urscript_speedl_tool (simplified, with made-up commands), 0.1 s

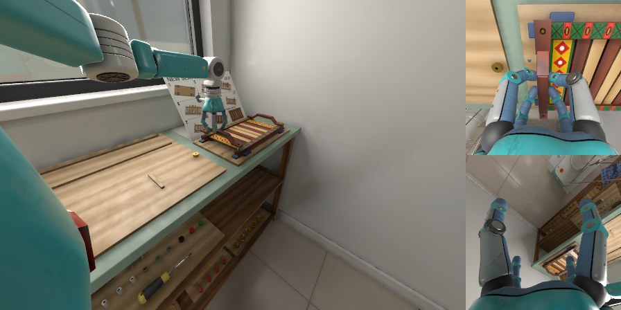R 291 -64 144, 0 100 0, -74 0 67, 126, tips 0 -73 123, 72 0 123, 0 72 123, -72 0 123. L -73 243 588, -1 100 -1, -6 1 100, 22, tips 0 17 122, 19 0 122, 0 -19 122, -17 0 122. Base. Head 42 32. Camera 330, 0 53 85, 100 0 0

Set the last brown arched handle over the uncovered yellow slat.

right: speedl(in_tool([0.000, 0.000, 0.000, 0.00, 0.00, 0.00]), a=5)
right: rq_move(0)
right: set_thumb([0.000, 0.000, 0.000])
right: set_index([0.000, 0.000, 0.000])
right: set_middle([0.000, 0.000, 0.000])
right: set_ring([0.000, 0.000, 0.000])
left: speedl(in_tool([-0.004, -0.001, 0.026, 0.00, 0.00, 0.00]), a=5)
left: rq_move(241)
left: set_thumb([0.000, 0.000, 0.000])
left: set_index([0.000, 0.000, 0.000])
left: set_middle([0.000, 0.000, 0.000])
left: set_ring([0.000, 0.000, 0.000])
set_base([0.000, 0.000, 0.00])
set_head([0.00, 0.00])
